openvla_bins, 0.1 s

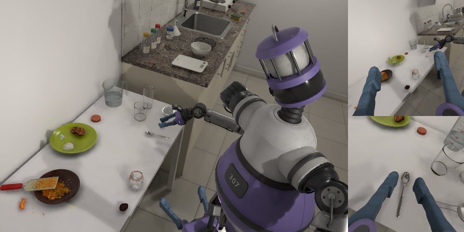R -60 35 1517, -89 30 34, 12 -58 81, 30. L 24 222 782, -40 -55 74, 92 -18 36, 100. Camera 1067, 12 -78 -61

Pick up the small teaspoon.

126 134 136 129 130 128 77 128 128 128 128 128 128 255
